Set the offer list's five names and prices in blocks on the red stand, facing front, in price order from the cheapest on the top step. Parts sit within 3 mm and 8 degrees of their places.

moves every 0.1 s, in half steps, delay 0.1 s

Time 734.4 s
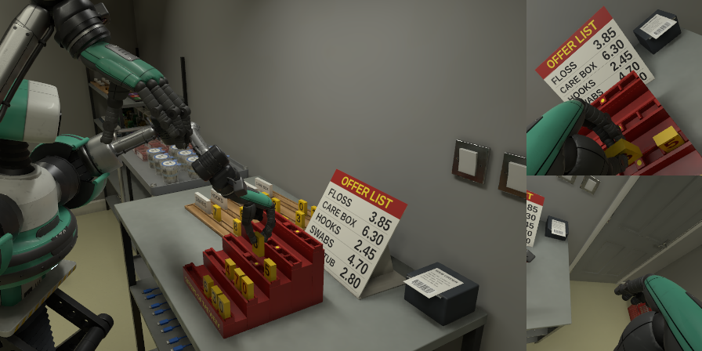C520 R454540407499600500599501487096t515488623i521606624m504606625r487607622l472604602e393556372 L495620479500600500412500452009t515466625i524442626m507442626r490458556l478458551e437567543

L504510489
hold
hold
hold
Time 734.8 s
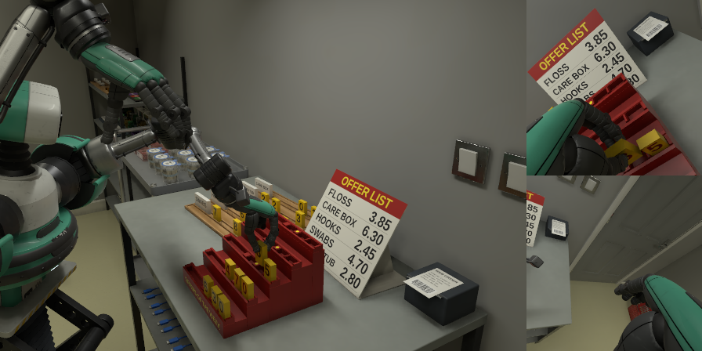C520 R454539407499600500599501487096t515488623i521606624m504606625r487607622l472604602e393556372 L496622477501600500412500452009t515466625i524442626m507442626r490458556l478458551e437568542

L501506502500504500500
L500514500500506500500
L500520500
L500520500500502500500
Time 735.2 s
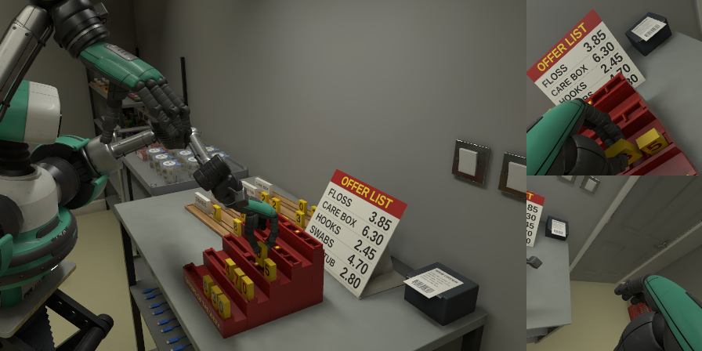C520 R454539407499600500599500487096t515488623i521606624m504606625r487607622l472604602e393556372 L496624477501600500411500454009t515466625i524442626m507442626r490458556l478458551e438569543

L500520500
L500518500
L500514500
L500510500
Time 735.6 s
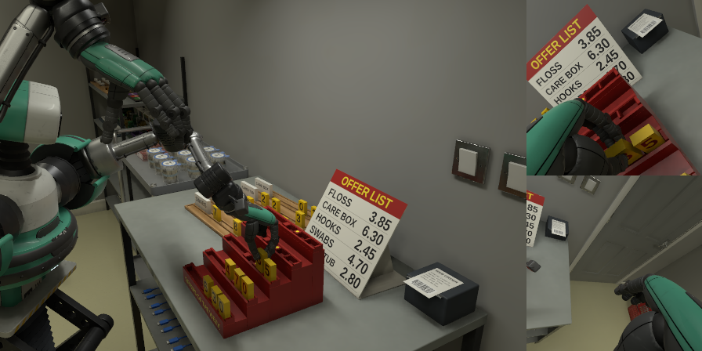C520 R454539407499600500599501487096t515488623i521606624m504606625r487607622l472604602e393556372 L496628477500600500411500455009t515466625i524442626m507442626r490458556l478458551e438571543

hold
hold
hold
L498500501t500492498i499504499m499504499
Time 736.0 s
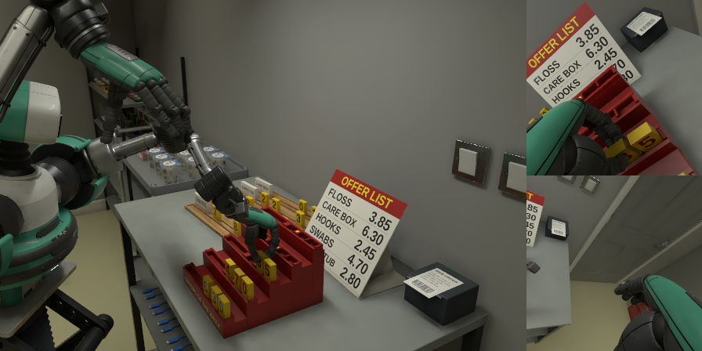C520 R454539407499600500599500487096t515488623i521606624m504606625r487607622l472604602e393556372 L496629477501600500411500455009t515466625i524442626m507442626r490458556l478458551e438571543

Lt499500500i500501500m500501500
L500500500t500501500i500499500m500499500
Lt500501500i500498500m500498500
Lt500501500i500497500
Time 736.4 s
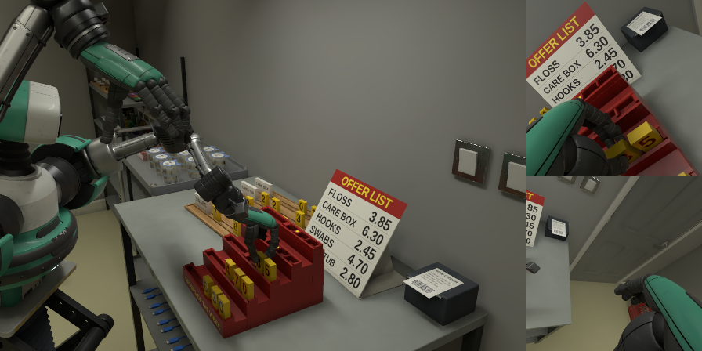C520 R454539407499600500599501487096t515488623i521606624m504606625r487607622l472604602e393556372 L496629477501600500411500455013t515468625i524440626m507441626r490458556l478458551e438571543

L500496500t500502500i500497500m500497500
L500484500t500507499i500493499m500492499r500500503l500501503
L498470501t500508499i500491499m500490499r500501504
L499460503i500493500r500503505l501502506
